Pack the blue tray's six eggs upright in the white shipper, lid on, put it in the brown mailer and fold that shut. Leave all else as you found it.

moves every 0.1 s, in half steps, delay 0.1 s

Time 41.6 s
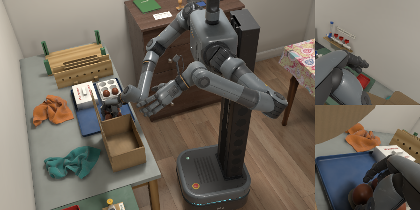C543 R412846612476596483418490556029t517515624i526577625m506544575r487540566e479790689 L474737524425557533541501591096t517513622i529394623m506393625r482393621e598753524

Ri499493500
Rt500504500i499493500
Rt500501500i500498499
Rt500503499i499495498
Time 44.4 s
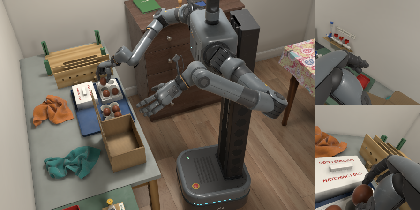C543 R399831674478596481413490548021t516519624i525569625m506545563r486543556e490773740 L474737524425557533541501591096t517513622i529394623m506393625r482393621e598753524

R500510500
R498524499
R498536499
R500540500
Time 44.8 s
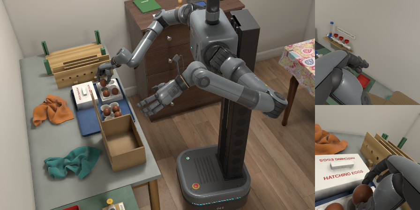C543 R399834674478596481413490548021t516519624i525569625m506545563r486543556e490774739 L474737524425557533541501591096t517513622i529394623m506393625r482393621e598753524

R500536500
R500530500
R500526500
R502522501
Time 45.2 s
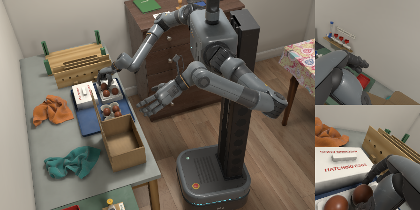C543 R399842674479596481413490548021t516519624i525569625m506545563r486543556e491778737 L474737524425557533541501591096t517513622i529394624m506393625r482393621e598753524

R500512500
hold
hold
hold
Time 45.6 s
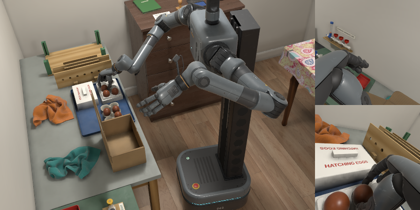C543 R399844674478596481413490548021t516519624i525569625m506545563r486543556e491779736 L474737524425557533541501591096t517513622i529394623m506393625r482393621e598753524

Rt501506499i499495499
Rt500499500i500499500
Ri500501500
Rt500498500i500501500
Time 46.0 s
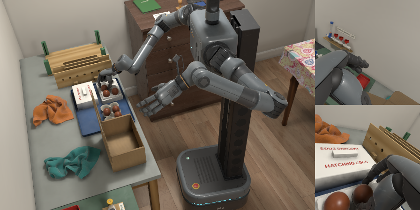C543 R399844674478596481413490548023t516518624i526570625m506545563r486543556e491779736 L474737524425557533541501591096t517513622i529394623m506393625r482393621e598753524

Rt500498500i500502500
Rt500497500i500503500
Rt501493500i501510500m500499504r500498504
Rt501495500m500500506r500499505
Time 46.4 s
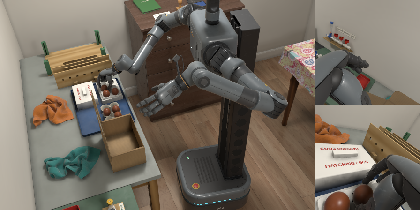C543 R399844674478596481413490548027t516515624i526573625m506545563r486543556e491779736 L474737524425557533541501591096t517513622i529394623m506393625r482393621e598753524

Rt501497500m500500506r500499505
Rm500500506r500499506
Rm500500505
Rm500499505r500499504
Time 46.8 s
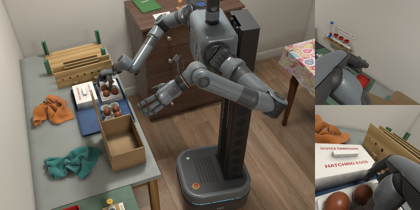C543 R399844674478596481413490548035t517511624i527581625m506544571r487541563e491779736 L474737524425557533541501591096t517513622i529394623m506393625r482393621e598753524

R502490501
R502474501e495484509
R502454494r500500501e491476511
R506434484502496501500
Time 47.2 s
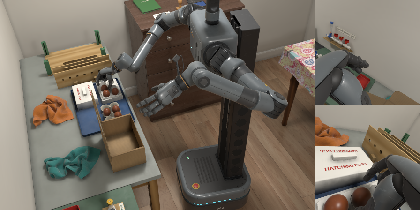C543 R399840674478596481413490548034t517511624i527581625m506543575r487541566e491778737 L474737524425557533541501591096t517513622i529394623m506393625r482393621e598753524

R516442459503486500500
R529470428503476500500
R537494406504470501500e482510477
R539504400504470501500e479512472
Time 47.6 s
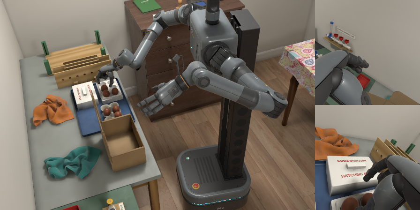C543 R404831662480596480407489536034t517511624i527581625m506543575r487541567e489775737 L474737524425557533541501591096t517513622i529394623m506393625r482393621e598753524

R539502400504468501500e480514468
R540502403504468501500e480514465
R540502403504468501500e478514461
R540504403504470501500e479514456
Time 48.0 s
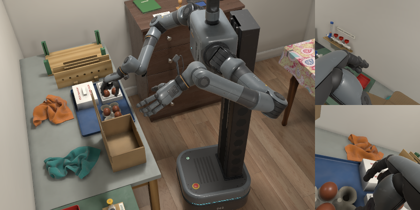C543 R413831640484597479402487512034t517511624i527581625m506543575r487541567e484778730 L474737524425557533541501591096t517513622i529394623m506393625r482393621e598753524

R538504404502470501500e479512454
R534506409502470501500e479508456
R528512429503474500500
R515520463503482500500
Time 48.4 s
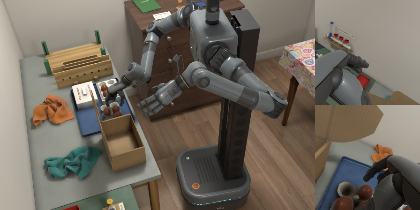C543 R421833619488597478402485489034t517511624i527581625m506543575r487541567e480781720 L474737524425557533541501591096t517513622i529394623m506393625r482393621e598753524

R506520487502488501500
R501510498
hold
hold
